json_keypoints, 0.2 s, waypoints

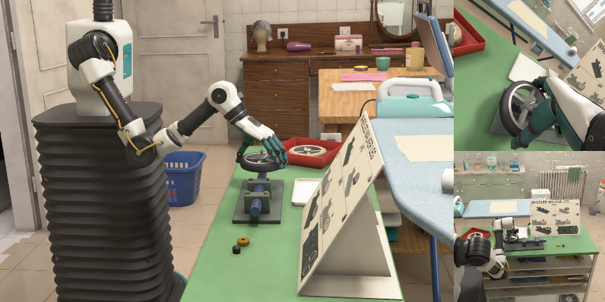R 555 -288 82, 1 0 -100, 98 -17 1, 96, tips 16 -22 118, 22 113 119, 4 111 125, -12 107 122, -28 103 103. Base. Camera 717 -1854 588, -16 95 -29, 99 15 -4
{"arm": {"points": [553.7, -287.4, 202.2, 497.7, -277.6, 81.7, 611.9, -297.9, 82.8], "thumb": [16.4, -22.3, 118.3], "index": [21.8, 113.3, 119.4], "middle": [4.0, 110.7, 124.5], "ring": [-12.0, 107.1, 121.6], "little": [-28.3, 103.3, 102.8]}, "base": [0.0, 0.0, 0.000]}

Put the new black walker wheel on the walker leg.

{"arm": {"points": [553.7, -287.5, 199.8, 497.7, -277.6, 79.2, 611.9, -297.9, 80.3], "thumb": [15.1, -20.8, 118.3], "index": [21.2, 110.8, 119.9], "middle": [4.5, 108.8, 124.5], "ring": [-12.0, 106.6, 121.6], "little": [-28.3, 103.6, 103.1]}}
